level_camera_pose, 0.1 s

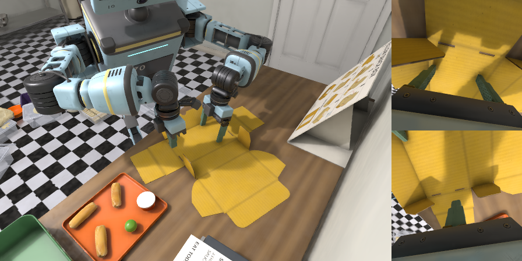R -94 568 544, 0 100 -1, 54 -1 -84, 0. L 33 627 660, -22 97 -14, 53 0 -85, 95. Base. Camera 642, -3 69 73, 100 4 0
R477642386500600499554499416000 L508657415478597486553500415095 B500500500

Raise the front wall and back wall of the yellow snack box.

R480644373503600495553494416000 L508659415478597487553501415096
